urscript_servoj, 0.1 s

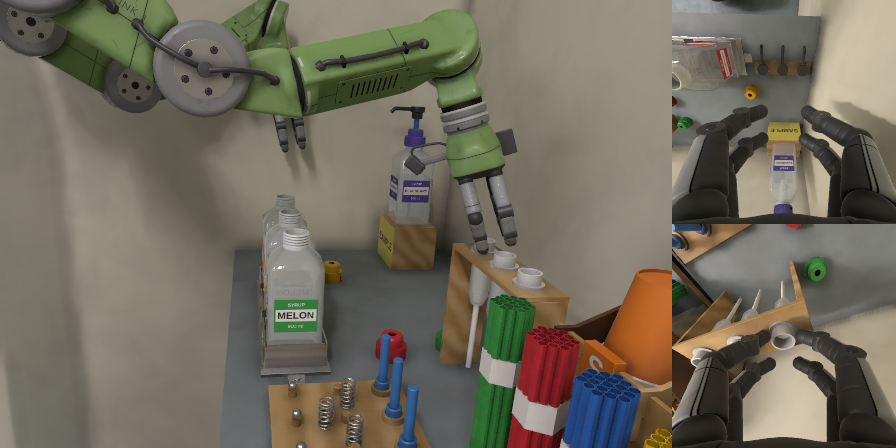R joints -4 36 11 58 137 105 86, 709 -198 965, 31 -15 -94, 44 90 0, 26, tips 18 -22 146, 18 21 146, -18 18 146, -18 -18 146. L joints 17 -4 51 76 125 148 9, 527 314 1025, 21 -2 -98, 11 99 0, 36, tips 18 26 147, 18 -26 146, -18 -26 146, -18 26 146. Torso joints 802. Base. Camera 314 -778 1156, 27 92 -27, 96 -27 5
servoj([-0.0693, 0.6225, 0.1894, 1.0104, 2.3891, 1.8307, 1.5067]) # right
rq_move(202) # right
set_thumb([0.018, -0.022, 0.146]) # right
set_index([0.018, 0.021, 0.146]) # right
set_middle([-0.018, 0.018, 0.146]) # right
set_ring([-0.018, -0.018, 0.146]) # right
servoj([0.3025, -0.0689, 0.8938, 1.3348, 2.1896, 2.5754, 0.1550]) # left
rq_move(182) # left
set_thumb([0.018, 0.026, 0.147]) # left
set_index([0.018, -0.026, 0.146]) # left
set_middle([-0.018, -0.026, 0.146]) # left
set_ring([-0.018, 0.026, 0.146]) # left
set_torso([0.802])
set_base([0.000, 0.000, 0.0000])

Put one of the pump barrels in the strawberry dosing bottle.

rq_move(184) # right
set_thumb([0.018, -0.025, 0.147]) # right
set_index([0.018, 0.026, 0.147]) # right
set_middle([-0.018, 0.024, 0.147]) # right
set_ring([-0.018, -0.024, 0.147]) # right
rq_move(181) # left
set_thumb([0.019, 0.027, 0.147]) # left
set_index([0.018, -0.027, 0.147]) # left
set_middle([-0.018, -0.027, 0.147]) # left
set_ring([-0.018, 0.027, 0.146]) # left
set_base([0.000, 0.000, -0.0004])
